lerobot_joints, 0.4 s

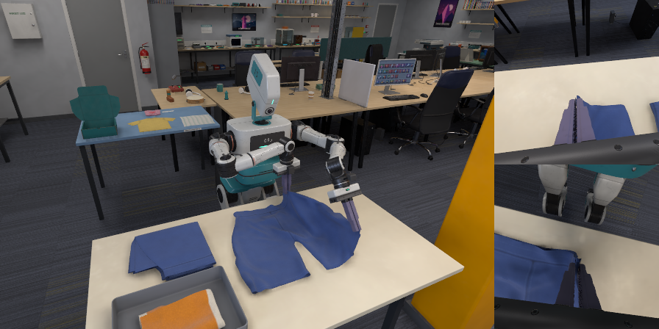R joints 94 16 -81 112 -84 93 -86, 340 11 850, 0 9 -100, -5 100 9, 7. L joints 94 7 -85 52 -120 70 -130, 749 71 899, 63 2 -77, 3 -100 0, 3. Torso joints 216. Base. Camera 1375 -700 1635, -80 38 -46, 42 91 1
{"right_j1.pos": 93.6, "right_j2.pos": 16.1, "right_j3.pos": -80.7, "right_j4.pos": 111.7, "right_j5.pos": -83.5, "right_j6.pos": 93.3, "right_j7.pos": -86.3, "right_grip.pos": 6, "left_j1.pos": 93.9, "left_j2.pos": 7.3, "left_j3.pos": -84.6, "left_j4.pos": 51.8, "left_j5.pos": -119.7, "left_j6.pos": 70.1, "left_j7.pos": -130.1, "left_grip.pos": 2, "t1.pos": 215.7, "forward.pos": 0.0, "left.pos": 0.0, "turn_left.pos": 0.0}

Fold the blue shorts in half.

{"right_j1.pos": 94.4, "right_j2.pos": 25.4, "right_j3.pos": -75.9, "right_j4.pos": 117.5, "right_j5.pos": -79.7, "right_j6.pos": 94.2, "right_j7.pos": -88.0, "right_grip.pos": 3, "left_j1.pos": 97.1, "left_j2.pos": 3.3, "left_j3.pos": -84.7, "left_j4.pos": 51.7, "left_j5.pos": -120.8, "left_j6.pos": 71.2, "left_j7.pos": -127.9, "left_grip.pos": 0, "t1.pos": 215.7, "forward.pos": 0.1, "left.pos": 0.0, "turn_left.pos": 0.0}
